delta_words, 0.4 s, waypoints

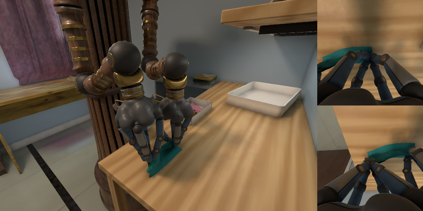R -44 309 349, 15 98 -13, 99 -14 6, 4, tips 0 -10 184, 9 0 183, -3 13 182, -9 1 183. L 51 349 469, 1 100 2, -6 -2 100, 1, tips 0 10 181, 14 0 179, 0 -11 181, -9 0 183. Base. Camera 1178, -1 40 92, 100 4 0

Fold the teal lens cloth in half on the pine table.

R right 1 down 2 tipaway 0 close 4t500523489i473499486m503474484r528499485 L right 1 down 5 near 2 tipaway 0 close 1t500483490i482500489m500523486r527500485 B500500500
